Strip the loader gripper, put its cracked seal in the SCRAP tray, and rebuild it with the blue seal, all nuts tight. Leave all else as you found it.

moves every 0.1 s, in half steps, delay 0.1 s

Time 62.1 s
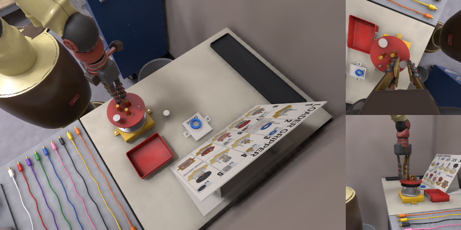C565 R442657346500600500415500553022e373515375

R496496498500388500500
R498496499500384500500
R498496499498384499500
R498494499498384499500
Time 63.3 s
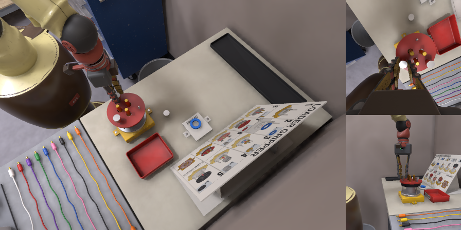C565 R442657345500600501526501403022e372515374

R497492501498384499500
R497492501498384499500
R497492501498384499500
R497492501498384499500
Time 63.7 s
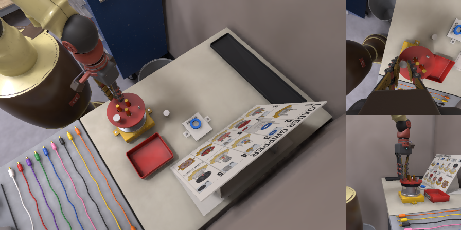C565 R442657345500600501589501454022e372515374

R497490501498384499500
R497490501498384499500
R497490501498384499500
R496492500500392500500
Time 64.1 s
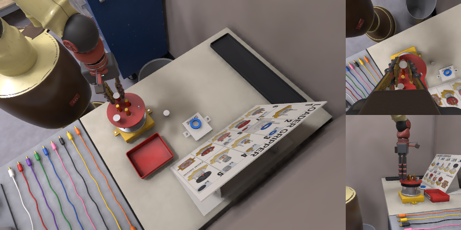C565 R442657345500600500594500535022e372515375

R496498500500432500500
R496500498502474501500
hold
R496496498500500500500
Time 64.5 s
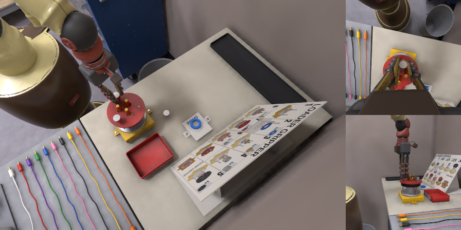C565 R442656346500600500564500577022e372514375

hold
hold
R497476501
R498454499500504500500
